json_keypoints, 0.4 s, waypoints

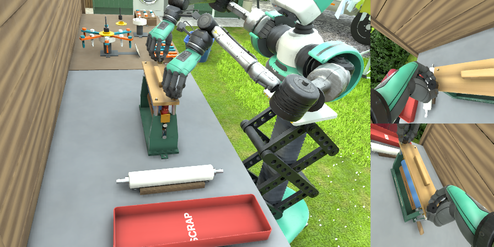R 554 -144 237, 1 -1 -100, 76 65 1, 23, tips 13 29 124, 21 66 125, 4 68 125, -12 62 122, -28 63 109. L 558 151 239, 0 0 -100, -87 -50 0, 24, tips 13 -28 124, 21 -67 125, 3 -67 125, -12 -62 122, -28 -64 109. Base. Camera 741 958 664, -23 -80 -55, -97 22 8
{"right": {"points": [552.6, -143.0, 357.2, 538.1, -157.9, 237.0, 570.4, -130.0, 237.3], "thumb": [13.4, 29.4, 123.6], "index": [21.3, 66.2, 125.2], "middle": [3.6, 67.9, 125.4], "ring": [-12.4, 61.8, 121.8], "little": [-27.8, 63.5, 109.2]}, "left": {"points": [557.2, 151.5, 358.8, 538.8, 140.1, 238.8, 576.7, 161.8, 238.8], "thumb": [13.1, -28.3, 123.9], "index": [20.8, -66.9, 125.4], "middle": [3.3, -67.1, 124.9], "ring": [-12.3, -62.3, 121.7], "little": [-27.6, -64.1, 109.5]}, "base": [0.0, 0.0, 0.000]}

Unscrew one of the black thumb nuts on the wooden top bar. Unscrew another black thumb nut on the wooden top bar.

{"right": {"points": [552.6, -147.1, 357.7, 555.6, -161.9, 237.9, 553.6, -133.9, 237.6], "thumb": [15.5, 43.9, 119.6], "index": [20.8, 56.3, 123.0], "middle": [4.3, 60.0, 122.5], "ring": [-12.4, 62.3, 121.8], "little": [-27.7, 63.5, 109.2]}, "left": {"points": [560.0, 150.9, 357.9, 557.7, 136.8, 237.9, 561.1, 165.5, 237.9], "thumb": [18.7, -45.5, 118.8], "index": [20.2, -57.8, 123.1], "middle": [4.1, -63.0, 123.4], "ring": [-12.3, -62.2, 121.8]}, "base": [0.0, 0.2, 0.000]}
